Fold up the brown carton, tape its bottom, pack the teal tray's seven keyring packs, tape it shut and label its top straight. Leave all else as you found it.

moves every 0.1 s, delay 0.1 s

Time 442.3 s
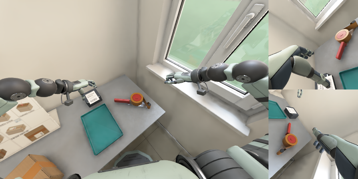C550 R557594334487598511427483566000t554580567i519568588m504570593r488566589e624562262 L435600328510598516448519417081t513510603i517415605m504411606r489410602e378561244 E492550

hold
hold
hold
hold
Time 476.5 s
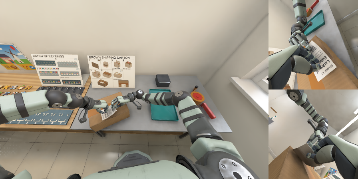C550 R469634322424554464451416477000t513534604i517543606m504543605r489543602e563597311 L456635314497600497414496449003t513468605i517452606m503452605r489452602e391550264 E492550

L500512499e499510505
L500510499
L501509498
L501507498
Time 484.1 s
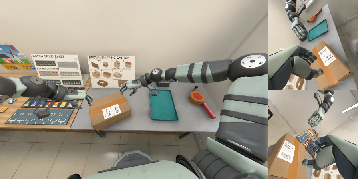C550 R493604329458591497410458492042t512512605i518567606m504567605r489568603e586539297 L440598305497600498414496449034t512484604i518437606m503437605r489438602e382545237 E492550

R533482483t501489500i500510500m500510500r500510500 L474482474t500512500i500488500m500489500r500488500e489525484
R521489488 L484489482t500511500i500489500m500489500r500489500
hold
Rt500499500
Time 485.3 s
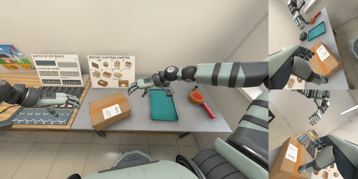C550 R506597323458591496410458492070t513498605i518580606m504581605r489581603e597536287 L430590295496600498414496449070t512502604i518420606m503420605r489419603e378554230 E492550

hold
R501499498
hold
hold
hold
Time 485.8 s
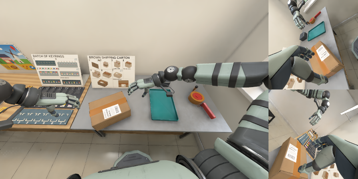C550 R506597323458591496410458492070t513498605i518580606m504581605r489581603e597536287 L430591295496600498414496449070t512502604i518420606m503420605r489419603e378554230 E492550

hold
hold
hold
hold
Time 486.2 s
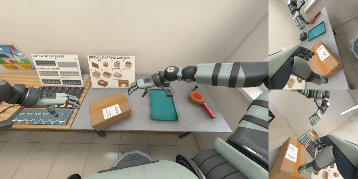C550 R506597323458591496410458492070t513498605i518580606m504581605r489581603e597536287 L430591295496600498414496449070t512502604i518420606m503420605r489419603e378554230 E492550

hold
hold
hold
hold
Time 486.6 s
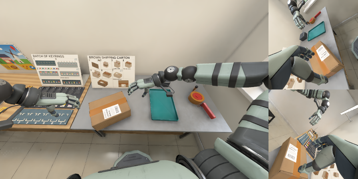C550 R506597323458591496410458492070t513498605i518580606m504581605r489581603e597536287 L430591295496600498414496449070t512502604i518420606m503420605r489419603e378554230 E492550

done
